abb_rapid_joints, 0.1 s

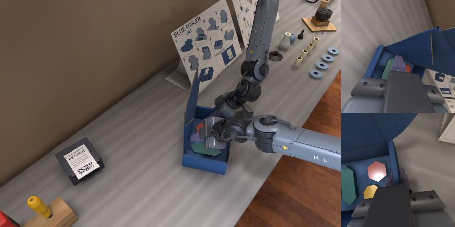R joints 35 20 -122 69 14 -51 110, 331 -124 815, 54 -1 -84, 0 -100 1, 13. L joints -17 10 -32 89 9 -30 46, 367 69 913, 59 -23 -77, 21 -88 43, 0. Torso joints 718. Base. Camera 321 584 1625, 16 -64 -75, -97 -24 -1
T_ROB_R: MoveAbsJ [34.5,19.8,-122.3,69.4,13.7,-51.3,109.9], vmax, fine, tool0;
T_ROB_R: g_MoveTo 13.3;
T_ROB_L: MoveAbsJ [-17.1,10.0,-32.0,89.0,9.5,-30.0,46.2], vmax, fine, tool0;
T_ROB_L: g_MoveTo 0.0;
Set_torso [717.7];
Set_base [0.0,0.0,0.0];

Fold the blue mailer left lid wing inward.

T_ROB_R: MoveAbsJ [34.1,19.0,-122.9,68.1,14.3,-51.3,109.8], vmax, fine, tool0;
T_ROB_R: g_MoveTo 8.7;
T_ROB_L: MoveAbsJ [-14.3,8.3,-32.0,86.4,8.7,-30.7,46.1], vmax, fine, tool0;
Set_base [0.1,0.0,0.0];
